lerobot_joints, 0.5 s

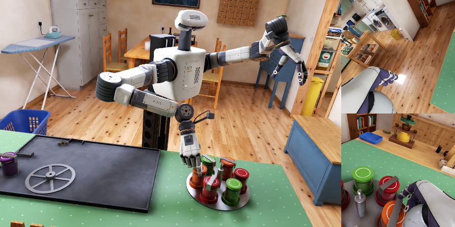R joints 102 85 -116 122 41 -65 114, 509 -421 89, 29 21 -93, 59 -81 0, 48, tips 15 4 125, 15 89 126, 6 44 74, -10 41 65, -21 39 60. L joints 110 6 -71 65 68 -98 55, 629 -19 415, 0 0 -100, -100 0 0, 96, tips 15 12 123, 21 -106 124, 4 -106 125, -13 -107 122, -28 -104 102. Torso joints 616. Base. Camera 920 -1146 684, -57 71 -42, 75 65 9
{"right_j1.pos": 101.6, "right_j2.pos": 84.6, "right_j3.pos": -115.8, "right_j4.pos": 121.9, "right_j5.pos": 40.9, "right_j6.pos": -64.7, "right_j7.pos": 113.5, "right_grip.pos": 50, "right_thumb_x.pos": 15.1, "right_thumb_y.pos": 3.6, "right_thumb_z.pos": 124.6, "right_index_x.pos": 15.1, "right_index_y.pos": 89.1, "right_index_z.pos": 125.6, "right_middle_x.pos": 6.2, "right_middle_y.pos": 43.5, "right_middle_z.pos": 74.0, "right_ring_x.pos": -9.8, "right_ring_y.pos": 40.9, "right_ring_z.pos": 65.2, "right_little_x.pos": -21.4, "right_little_y.pos": 38.8, "right_little_z.pos": 59.5, "left_j1.pos": 110.4, "left_j2.pos": 6.3, "left_j3.pos": -71.2, "left_j4.pos": 65.1, "left_j5.pos": 67.7, "left_j6.pos": -97.7, "left_j7.pos": 54.5, "left_grip.pos": 100, "left_thumb_x.pos": 15.1, "left_thumb_y.pos": 12.0, "left_thumb_z.pos": 123.1, "left_index_x.pos": 21.1, "left_index_y.pos": -105.7, "left_index_z.pos": 124.2, "left_middle_x.pos": 4.0, "left_middle_y.pos": -106.2, "left_middle_z.pos": 125.3, "left_ring_x.pos": -12.5, "left_ring_y.pos": -106.9, "left_ring_z.pos": 121.5, "left_little_x.pos": -28.1, "left_little_y.pos": -104.4, "left_little_z.pos": 102.2, "t1.pos": 616.0, "forward.pos": 0.0, "left.pos": 0.0, "turn_left.pos": 0.0}

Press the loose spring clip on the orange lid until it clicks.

{"right_j1.pos": 102.9, "right_j2.pos": 71.8, "right_j3.pos": -114.7, "right_j4.pos": 115.1, "right_j5.pos": 51.4, "right_j6.pos": -83.2, "right_j7.pos": 103.3, "right_grip.pos": 27, "right_thumb_x.pos": 15.1, "right_thumb_y.pos": 11.2, "right_thumb_z.pos": 124.7, "right_index_x.pos": 15.1, "right_index_y.pos": 87.1, "right_index_z.pos": 125.7, "right_middle_x.pos": 6.2, "right_middle_y.pos": 43.1, "right_middle_z.pos": 73.2, "right_ring_x.pos": -9.8, "right_ring_y.pos": 40.2, "right_ring_z.pos": 65.9, "right_little_x.pos": -21.2, "right_little_y.pos": 38.8, "right_little_z.pos": 59.7, "left_j1.pos": 110.4, "left_j2.pos": 6.3, "left_j3.pos": -71.2, "left_j4.pos": 65.2, "left_j5.pos": 67.8, "left_j6.pos": -97.8, "left_j7.pos": 54.6, "left_grip.pos": 100, "left_thumb_x.pos": 15.1, "left_thumb_y.pos": 12.0, "left_thumb_z.pos": 123.1, "left_index_x.pos": 21.1, "left_index_y.pos": -105.7, "left_index_z.pos": 124.2, "left_middle_x.pos": 4.0, "left_middle_y.pos": -106.2, "left_middle_z.pos": 125.3, "left_ring_x.pos": -12.5, "left_ring_y.pos": -106.9, "left_ring_z.pos": 121.5, "left_little_x.pos": -28.1, "left_little_y.pos": -104.4, "left_little_z.pos": 102.2, "t1.pos": 616.0, "forward.pos": 0.1, "left.pos": 0.0, "turn_left.pos": 0.0}
